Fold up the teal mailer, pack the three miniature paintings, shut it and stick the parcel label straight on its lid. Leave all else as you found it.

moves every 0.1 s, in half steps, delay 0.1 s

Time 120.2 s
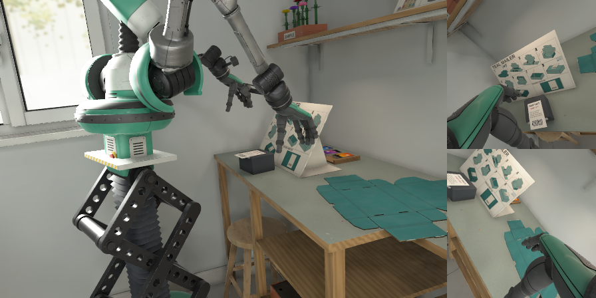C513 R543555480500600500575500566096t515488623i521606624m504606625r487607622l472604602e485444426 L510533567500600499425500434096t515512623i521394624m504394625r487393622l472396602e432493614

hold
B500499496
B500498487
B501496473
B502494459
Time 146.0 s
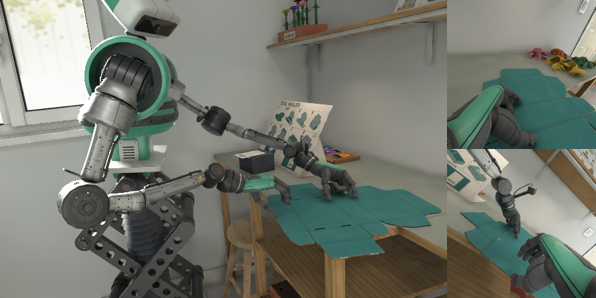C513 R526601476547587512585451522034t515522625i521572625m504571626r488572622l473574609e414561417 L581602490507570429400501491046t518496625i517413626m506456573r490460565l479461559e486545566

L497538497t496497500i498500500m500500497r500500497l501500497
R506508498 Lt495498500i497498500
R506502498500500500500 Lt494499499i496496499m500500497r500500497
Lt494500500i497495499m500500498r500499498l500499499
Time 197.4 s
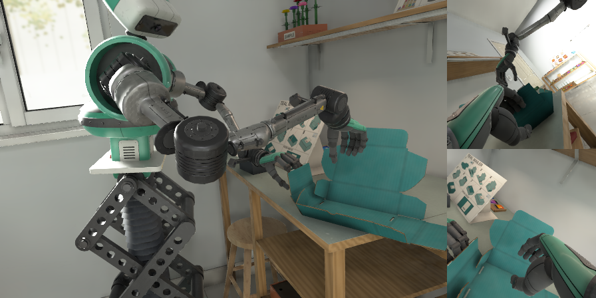C513 R571565461498595530570480569039t515521624i521574625m504575625r487575622l472577609e483532390 L542588495546567441463574556035t515478624i521428626m504428625r488427622l472425609e483524598

R464552409526474505500t500500501i500499500m500498500r500498500l500498500 L499500509497498493500
R459566417524488496500t500504500i500498500m500499500 L499500509497498493500
R454578430522500491500t500499500m500499500r500498500l500498500 L499498509497498493500
R459580448519506488500m500498500 L498498510497498493500
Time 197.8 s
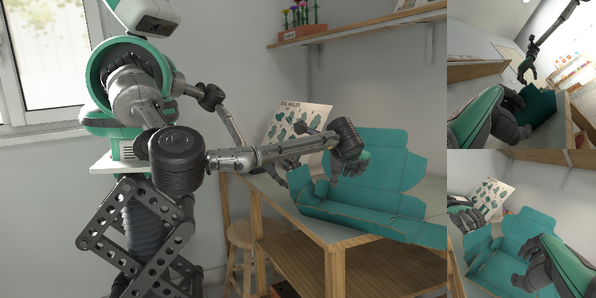C513 R563577445496589545562467571035t515523624i521572625m504573625r487573622l472575609e471536385 L542588497550563441466577554035t515478624i521428626m504428625r488427622l472425609e482525598

R470576465517506489500t500501500i500498500r500497500l500497500e452530500 L498498510497498493500
R490570487514504492500t500504500i500499500m501500500r500498500e478534515 L500500511497496493500
R506564504508504494500t501511498i500495499m500499500r500496500l500496500 L502500510497496493500
R514548514506502498500t500502500i500497500m500496500 L502500510497498493500
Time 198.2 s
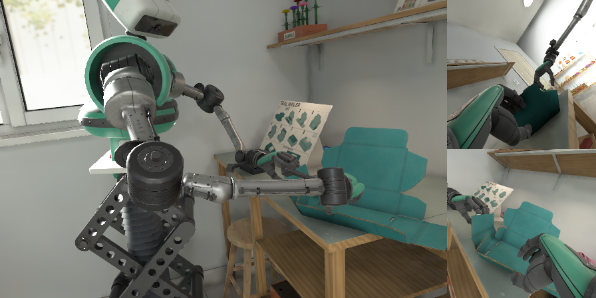C513 R560591441504585553562456565029t515527624i521570625m504572625r487570622l472572609e465543387 L542588499554559441469580551035t515478624i521428626m504428625r488427622l472425609e480526599

R514534514t500507498i500496499m500497499r500495500l500496500 L499498509497498493500
R514524514498500501500t499498501i500500501m500499501r500498500 L498500510497498493500
R512524514t499501501i500497501m500496501r500495500l500495500 L498500510497498493500i500501500
R514524514t500500501 L499500509497498493500
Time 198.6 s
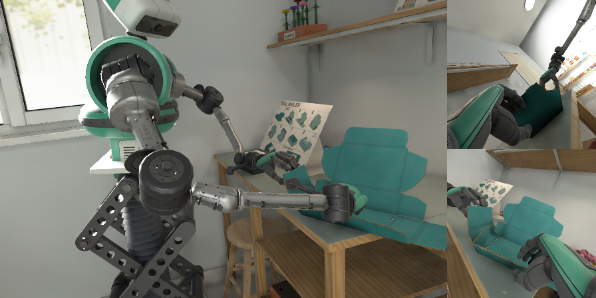C513 R562597444504584553562456565024t515529624i521567626m504569626r487566622l472568609e469547392 L542587501558555440472582549035t515478624i521428626m504428625r488427622l472425609e479527599

R514524512498500501500t500503501i500495500m500494500 L501498508498496494500
R508514510t501508498i500494498m500497499 L500500504498498496500
Rt501515495i500491497m500496498
Rt500499500i500501500m500499500
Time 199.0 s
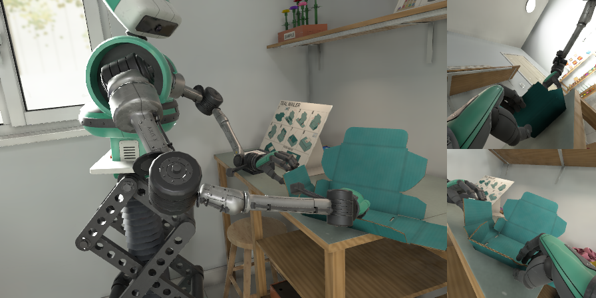C513 R564601446503585553562457565009t516537623i521559624m504563625r487563622l472565609e471548395 L542587502560553440474584548035t515478624i521429626m504428625r488427622l472425609e479528600

Rt499496502i500501502m500498501r500497500l501497500 L500498500
Rt499496503i500500502m500497501r500495500l501494500
R500500500t500502501i500496500m500495500r500495500
Rt500505500i500493500m500494500r500495500l500495500
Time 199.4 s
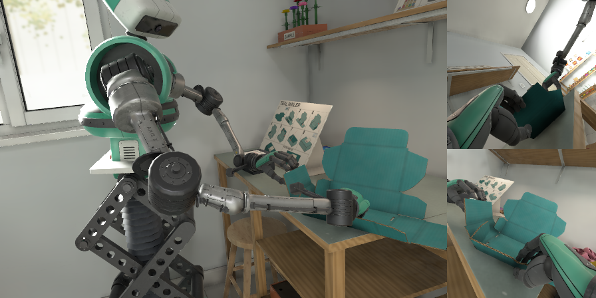C513 R564601446503585553562457565010t515534625i521559626m504560626r487559622l473561609e471548395 L542587502560553440474584548035t515478624i521429626m504428625r488427622l472425609e479528600

Rt500506500i500494500m500494500r500495500l500495500
Rt500506500i500494500m500494500r500494500l500495500
Rt500502499i500497499m500499499r500494500l500494500
Rt502516493i500491496m500496497r500497499l500495500
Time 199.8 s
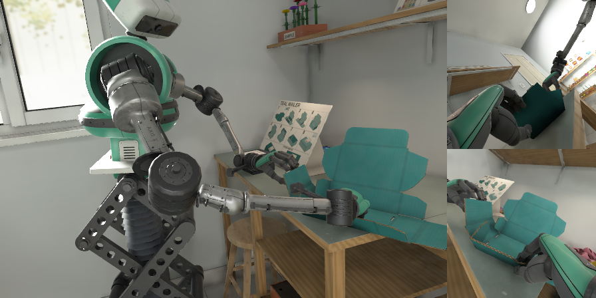C513 R564601446503585553562457565001t515538626i521553626m504554626r487554622l473555609e471548395 L542587502560553440474584548035t515478624i521429626m504428625r488427622l472425609e479528600

Rt504531484i499484492m501493495r501494497l500496500
Rt506541477i499482490m501491495r501493497
Ri498481489r501494498l501498499
Ri498479489m500491496l501497499
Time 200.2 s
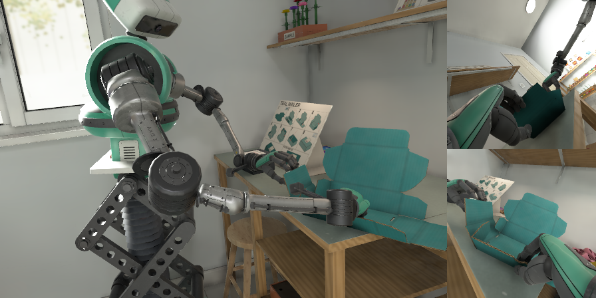C513 R564601446504585553562457566000t515540624i520552626m505552624r487552622l472551610e471548395 L542587502560553440474584548035t515478624i521429626m504428625r488427622l472425609e479528600

Rt505537479
hold
R499500498r501495498 L497500499
hold
hold
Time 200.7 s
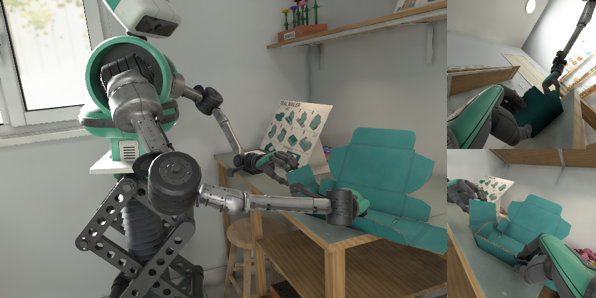C513 R564600446504585553562457566000t516540624i522553626m504552624r487551622l473549609e471548395 L542587502560553440474584548035t515478624i521429626m504428625r488427622l472425609e479528600

hold
R501500508490496508500 L495500504500498500500
R502500514480490515500 L492500506
R500498522473488520500 L488500507500496500500
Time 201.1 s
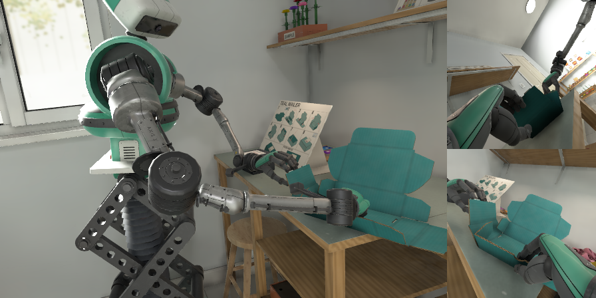C513 R564600446500587549562461568000t516540624i522553626m504552624r487551622l473549609e473546394 L542587502561553441474584548035t515478624i521429626m504428625r488427622l472425609e478528600

R499498520473488520500 L490498506
R499500520473488520500i497476488 L490500508
R501500519473488518500 L488500507500496500500
R499502524470482517500 L475500502500490500500
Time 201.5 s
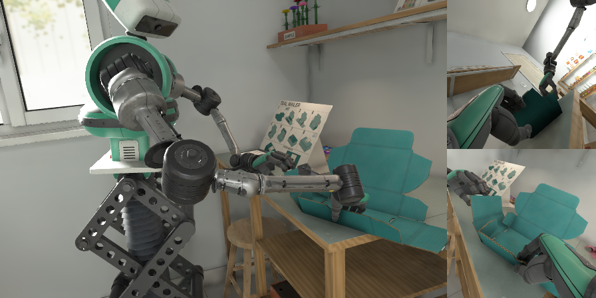C513 R564600449487593535560479577000t516540624i522553626m504551624r488549621l473548609e479543395 L540587504562553442473584547035t515478624i521429626m504428625r488427622l472425609e477528601

R498504527470474517500 L462500496500484500500
R499504529470468517500 L456500494500480500500
R497506529469468515500 L456500494500480500500
R495508530469468515500t502537478m500495497r500498499 L456500494500480500500
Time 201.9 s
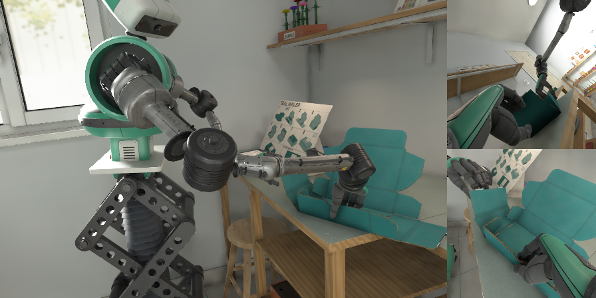C513 R564599453471595510546504589000t517540624i521554626m504550624r488547620l473548609e492538404 L532587503568553449468584544035t515478624i521429626m504428625r488427622l472425609e471532604

R495508530469468515500 L456500492500480500500e483524496
R492510534472464511500 L451500486500476500500e485530489
R491510536475462508500 L447500483500472500500e483540481
R487510538476460505500 L445500482500470500500
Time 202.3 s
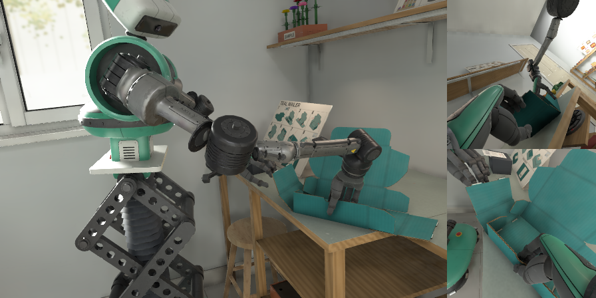C513 R563599458464592486525524594000t518540624i521554626m504550623r488545619l473548609e502534415 L523587502575553460461584539035t515478624i521429626m504428625r488427622l472425609e467538602

R487512538476462505500 L447500483500472500500
R489514526483472505500 L468500490500482500500
R491518510t501538479m501495499 L488500496500492500500
R496520500
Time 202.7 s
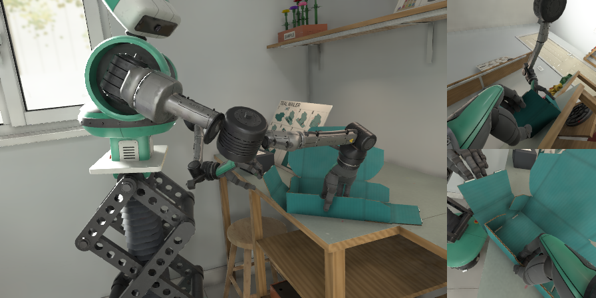C513 R562599464466589471506533594000t518539624i521554626m504551623r488545619l473548609e505533423 L515587500580553472456584532035t515478624i521429626m504428625r488428622l472425609e464545598

R495524498
Rt503539478i498476488m501492495
hold
L504500498500500500500
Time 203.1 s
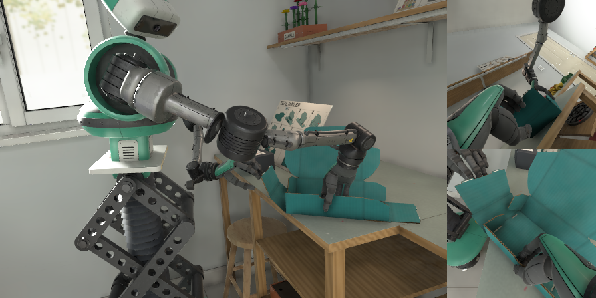C513 R562600464467589470505533594000t518539624i521554626m505551624r488545619l473548609e506533424 L514587500580553473456584532035t515478624i521429626m504428625r488427622l472425609e464545598

hold
hold
hold
L503502501
L505502502
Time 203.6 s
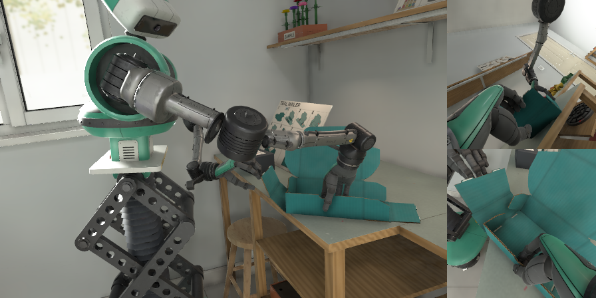C513 R562600464467589470505533594000t519540624i520554626m505552624r488545619l473548609e506533424 L515587500581553473456584532035t515478624i521429626m504428625r488427622l472425609e464545598

hold
hold
hold
L526500506509510496500t500502501i500497500m500497500r500498500l500498500
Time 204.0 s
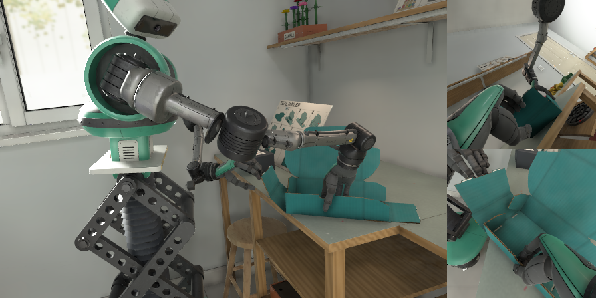C513 R562600464467589470505533594000t519540624i520554626m505552624r488545619l473548609e506533424 L515587500581553473456584532035t515478624i521429626m504428625r488427622l472425609e464545598

L551500514518518491500
L567498520524524486500t500504500i500496499m500496500r500496500l500496500e528452521
L563498517523524488500t500501500i500499500m500499500r500499500l500499500
L554498515521520489500t500505500i500495500m500495500r500495500l500495500
